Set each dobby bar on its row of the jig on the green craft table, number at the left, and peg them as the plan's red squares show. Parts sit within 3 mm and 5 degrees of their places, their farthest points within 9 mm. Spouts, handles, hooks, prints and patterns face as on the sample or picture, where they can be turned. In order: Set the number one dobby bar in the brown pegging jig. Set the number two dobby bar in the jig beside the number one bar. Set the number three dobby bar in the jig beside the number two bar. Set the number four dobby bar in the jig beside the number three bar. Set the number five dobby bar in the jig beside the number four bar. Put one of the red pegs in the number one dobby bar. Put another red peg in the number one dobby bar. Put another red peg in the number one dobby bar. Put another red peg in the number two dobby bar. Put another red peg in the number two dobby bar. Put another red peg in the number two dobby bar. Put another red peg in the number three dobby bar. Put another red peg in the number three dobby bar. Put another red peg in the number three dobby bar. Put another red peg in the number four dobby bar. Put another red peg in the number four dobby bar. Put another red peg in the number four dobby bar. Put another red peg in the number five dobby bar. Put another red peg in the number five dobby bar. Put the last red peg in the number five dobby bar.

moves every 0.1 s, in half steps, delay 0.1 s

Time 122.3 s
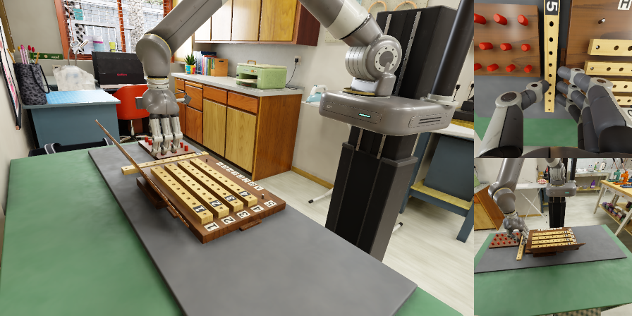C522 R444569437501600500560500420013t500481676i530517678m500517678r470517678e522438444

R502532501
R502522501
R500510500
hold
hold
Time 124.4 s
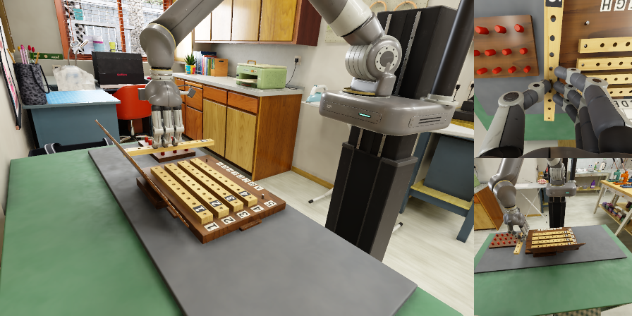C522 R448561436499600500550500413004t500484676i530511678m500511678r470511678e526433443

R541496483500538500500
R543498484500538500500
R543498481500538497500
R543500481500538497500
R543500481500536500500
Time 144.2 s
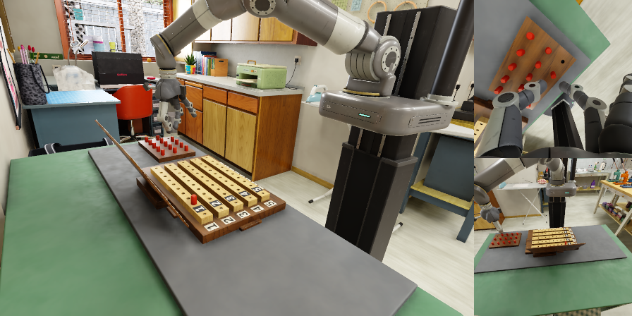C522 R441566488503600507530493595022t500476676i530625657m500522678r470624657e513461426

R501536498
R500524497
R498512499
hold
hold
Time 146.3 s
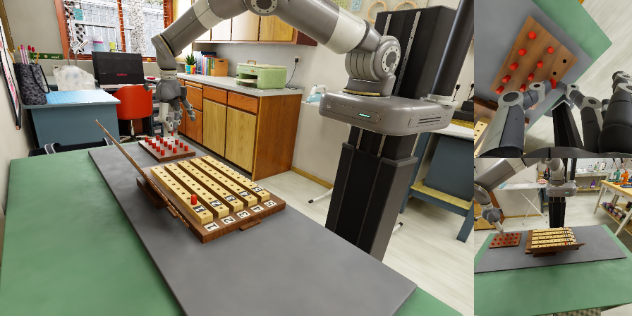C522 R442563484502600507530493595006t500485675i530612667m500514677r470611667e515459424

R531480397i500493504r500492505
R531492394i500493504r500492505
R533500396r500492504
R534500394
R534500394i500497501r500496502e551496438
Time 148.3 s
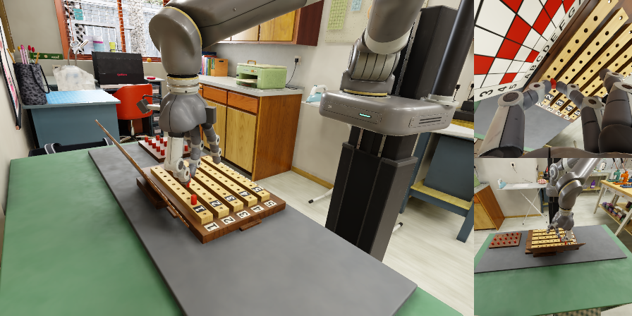C522 R476561377502600508530492595006t500485675i530594676m500514677r470594677e567457373

R500512500
hold
hold
R500498500
hold
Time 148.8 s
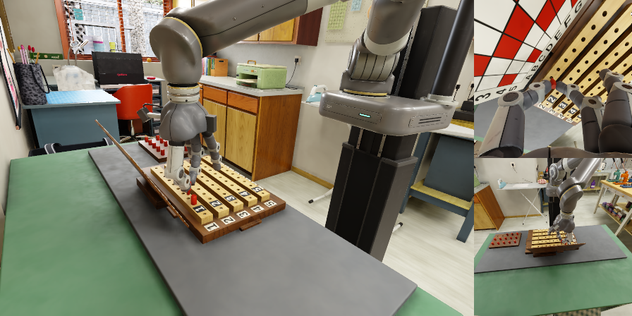C522 R476564376502600507530493595006t500485675i530594676m500514677r470594677e566458372

hold
R498504499
R500508497
R500514497
R500516500
R500522500e498518493
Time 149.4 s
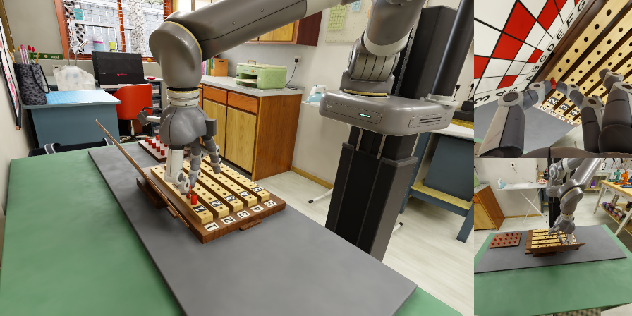C522 R476566375502600507530493595006t500485675i530594676m500514677r470594677e566459372

R500526500
R500528500
R500532500
R500530500
R500526500
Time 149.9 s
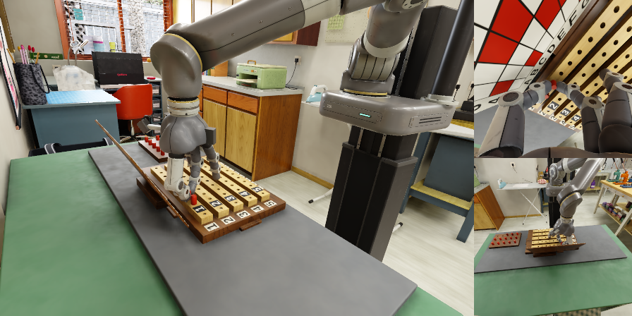C522 R476570375502600507530493595005t500486674i530594676m500515677r470594677e565463371

R500526500
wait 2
R500514500t500514494m500475489
R500504500t500499500m500499500
R500502500t500498500m500501500
R500500500t500497500m500501500
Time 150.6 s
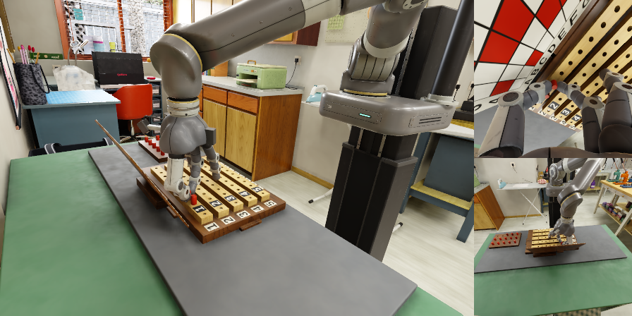C522 R476570375502600507530493595007t500486674i530594676m500516678r470594677e565462371

R500498500t500497500m500502500
R499494502t500497500i500502499r500502499
R499482502t500497500m500502499
R499468504i500504498r500504498
R490456526t500497501i500514493m500501500r500515492
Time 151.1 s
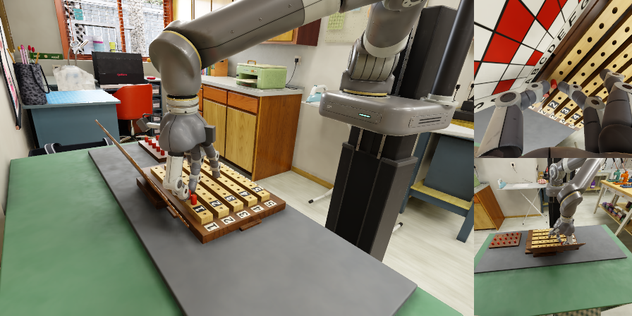C522 R475568375502600507530493595014t500482674i530595675m500520678r470595676e566461371

R477452554t500496501i500522488r500519489
R464464578i500520488m500501501r500518488
R458482594t500497501i500515489r500515489e455484530
R457494601r500511492e450494530
R457498601e445498532
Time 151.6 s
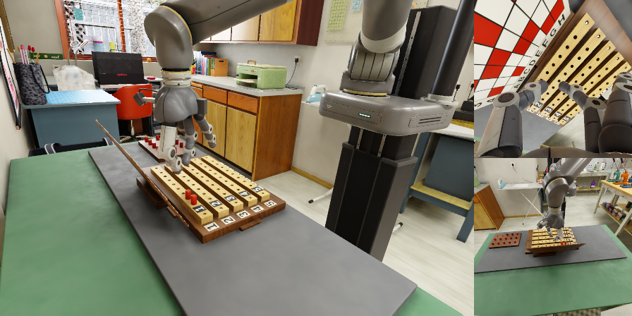C522 R469558391502600507530493595020t500478675i530618663m500521678r470617663e559454377

R457500601i500505496r500503498e444498536
R456500599i500505496e443500538
R456500599i500504496e443502541
R457500601e442504545
R457500601i500503497r500501499e444506549
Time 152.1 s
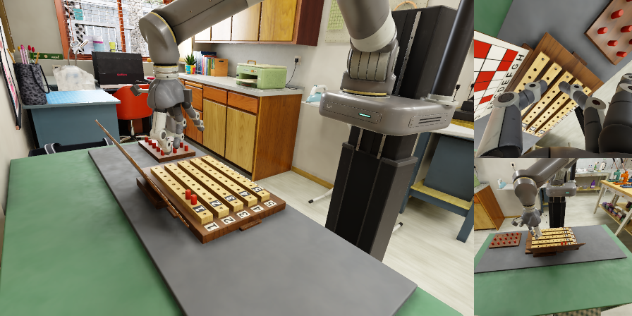C522 R457558419502600507530493595021t500477675i530623659m500521678r470624658e543454388

R456500599e444508552
R456500599e446512553
R457500601
R459500599
R457498601
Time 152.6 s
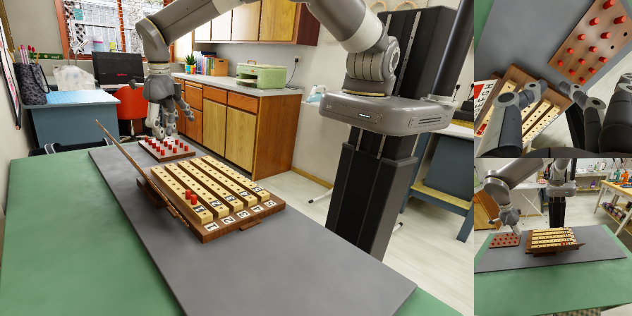C522 R444558447503600507530493595021t500477675i530622659m500521678r470625657e528457403

R456500599
R457502598
R456504599
R458510596
R463532585e462546568
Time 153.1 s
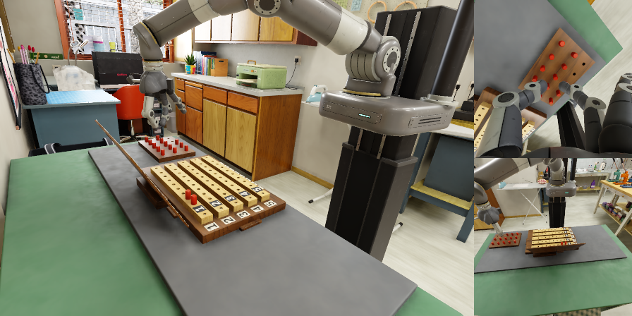C522 R432558474503600507530493595021t500477675i530623659m500521678r470625657e514462424

R472554566e468554555
R484558537e481542531
R495550512e491530508
R501536498
R500524497
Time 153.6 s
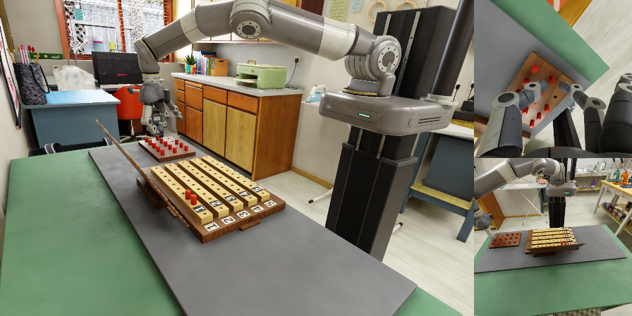C522 R426570489503600506530493595021t500477675i530623659m500521678r470625657e506474437

R498512499
hold
R501500498
hold
Rt500503500i500502498m500496500
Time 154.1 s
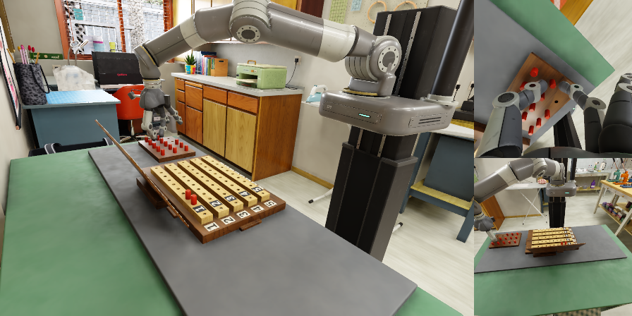C522 R426574489502600507530493595021t500477675i530623659m500521678r470625657e506476436

Rt500504500m500495500
R501502498m500495500
Rt500504500m500495500
R500502500t500504500m500495500
Rt500504501m500495500
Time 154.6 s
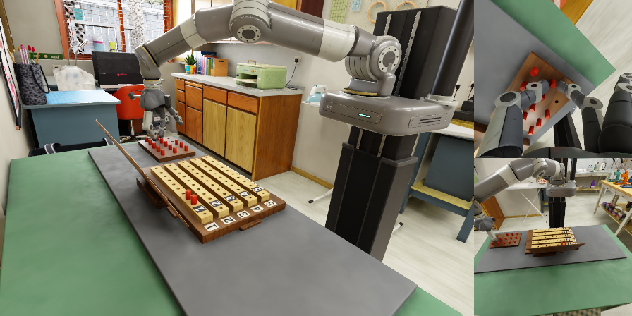C522 R426574489502600507530493595012t500481675i530622660m500516678r470625657e506476436

Rt500504498m500491496r500499501
Rt500516492i500499500m500474486r500494505
R500498500t500526485i500496503m500459474r500493506
R500486500t500529484i500493505m500457472r500492506
R501468498i500494504r500492506
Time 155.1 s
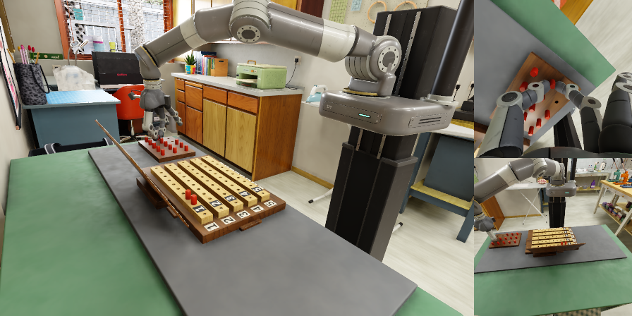C522 R426574489502600507530493595006t500484675i530617664m500513677r470620660e506476436

R505446488i500497502r500492506
R510430474i500499500r500492505
R520436446r500492505
R530456420i500502498r500492505
R535476405t500527486r500492505
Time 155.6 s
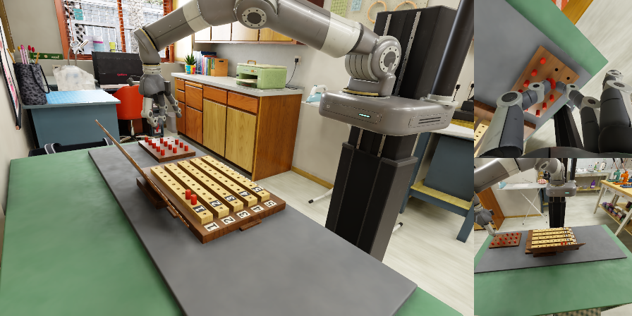C522 R429560483501600507530493595005t500484674i530604673m500513677r470608669e510466430

R536490401r500492505e540478424
R537498400r500492504e542484425
R537500400e541486432
R536500401e544486437
R536500401r500498501e546488442
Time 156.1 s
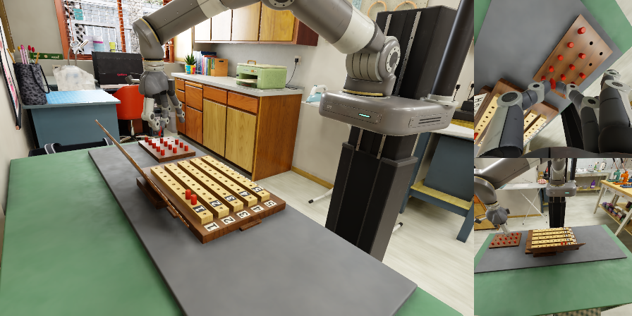C522 R438557456502600507530493595005t500484674i530602674m500513677r470597675e522458410

R536500401e547490443
R536500401e547494446
R537500400e550494448
R536500401e549496453
R536498401e548498457
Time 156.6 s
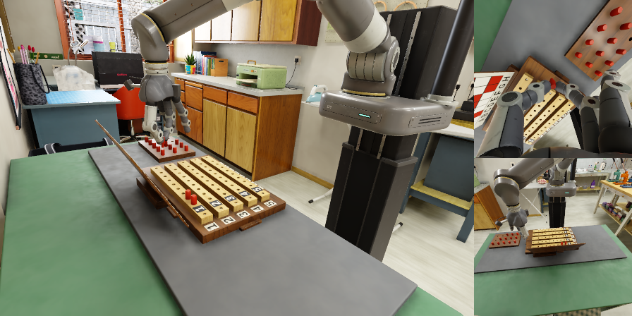C522 R448557428502600507530493595005t500485674i530602674m500513677r470595676e536456394

R537500402e547502459
R535506405
R531512413
R523520438
R514526462
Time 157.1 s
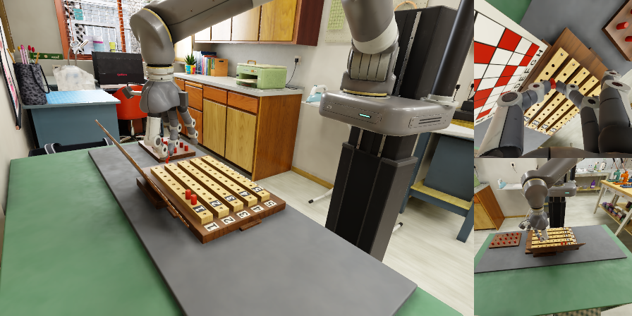C522 R458558402502600507530493595005t500485674i530602674m500513677r470595676e549457382

R506526481
R500518494i500506496m500456471
R500510500
hold
hold
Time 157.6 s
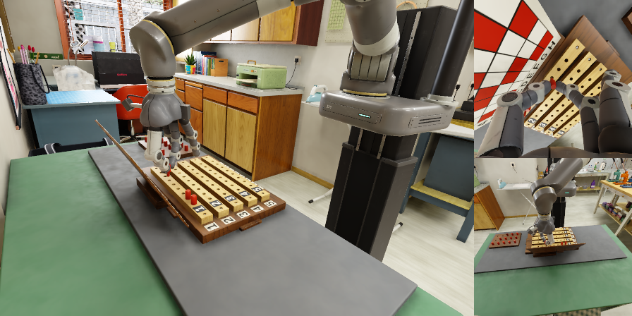C522 R460563396502600507530493595005t500485674i530602674m500513678r470595676e550460380

hold
R500502500
R500508500
R500514500
R500518500
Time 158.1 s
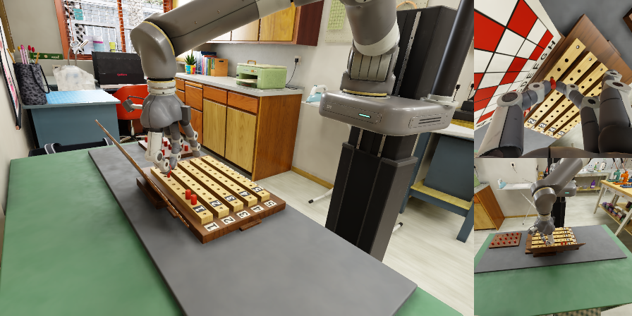C522 R460564396502600507530493595005t500485674i530603674m500513678r470595676e550460380

R500520500
R500524500
R498526499
R498528499
R500524500
